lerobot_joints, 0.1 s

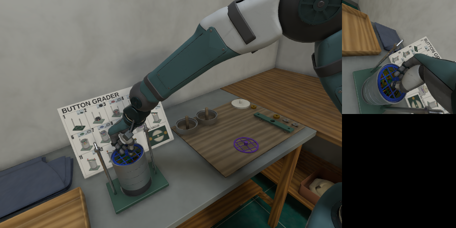R joints -15 26 100 17 -2, 643 166 179, 1 -2 -100, 96 28 0, 15, tips 15 31 124, 21 62 125, 4 61 126. Torso joints 592. Base. Camera 177 376 586, 63 -58 -51, -72 -68 -11
{"j1.pos": -14.6, "j2.pos": 26.0, "j3.pos": 99.5, "j4.pos": 17.4, "j5.pos": -2.4, "grip.pos": 16, "thumb_x.pos": 15.3, "thumb_y.pos": 30.9, "thumb_z.pos": 124.5, "index_x.pos": 20.9, "index_y.pos": 61.6, "index_z.pos": 125.1, "middle_x.pos": 4.0, "middle_y.pos": 61.0, "middle_z.pos": 125.8, "t1.pos": 591.8, "forward.pos": 0.0, "left.pos": 0.0, "turn_left.pos": 0.0}

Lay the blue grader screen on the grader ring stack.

{"j1.pos": -14.5, "j2.pos": 26.0, "j3.pos": 99.6, "j4.pos": 17.4, "j5.pos": -2.4, "grip.pos": 26, "thumb_x.pos": 15.3, "thumb_y.pos": 26.9, "thumb_z.pos": 124.5, "index_x.pos": 20.9, "index_y.pos": 65.6, "index_z.pos": 125.1, "middle_x.pos": 4.0, "middle_y.pos": 67.5, "middle_z.pos": 124.8, "t1.pos": 591.8, "forward.pos": 0.0, "left.pos": 0.0, "turn_left.pos": 0.0}
